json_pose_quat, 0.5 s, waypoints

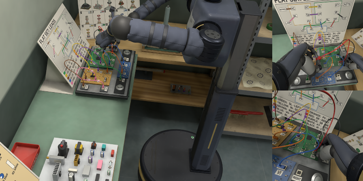R 502 -306 843, 4 33 -94, 100 -7 2, 0, tips 15 36 124, 16 54 126, 6 45 63, -10 43 56, -22 42 51. L 516 -154 970, -15 -52 -84, -93 -20 29, 2, tips 18 -34 106, 19 -57 107, 7 -45 63, -11 -43 56, -22 -42 51. Base. Camera 308 1279 1899, 1 -76 -65, -99 -8 7
{"right": {"position": [0.502, -0.306, 0.843], "rotation": [0.111, -0.720, -0.673, -0.130], "gripper": 0.000, "thumb": [0.015, 0.036, 0.124], "index": [0.016, 0.054, 0.126], "middle": [0.006, 0.045, 0.063], "ring": [-0.010, 0.043, 0.056], "little": [-0.022, 0.042, 0.051]}, "left": {"position": [0.516, -0.154, 0.970], "rotation": [0.264, 0.770, -0.573, 0.099], "gripper": 0.002, "thumb": [0.018, -0.034, 0.106], "index": [0.019, -0.057, 0.107], "middle": [0.007, -0.045, 0.063], "ring": [-0.011, -0.043, 0.056], "little": [-0.022, -0.042, 0.051]}, "base": [0.000, 0.000, 0.000]}

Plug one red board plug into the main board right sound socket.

{"right": {"position": [0.502, -0.303, 0.837], "rotation": [0.082, -0.743, -0.649, -0.142], "gripper": 0.001, "thumb": [0.016, 0.047, 0.120], "index": [0.018, 0.043, 0.121]}, "left": {"position": [0.515, -0.153, 0.970], "rotation": [0.259, 0.772, -0.572, 0.102], "gripper": 0.000, "thumb": [0.018, -0.039, 0.104], "index": [0.020, -0.051, 0.103], "ring": [-0.011, -0.043, 0.055], "little": [-0.022, -0.041, 0.051]}}
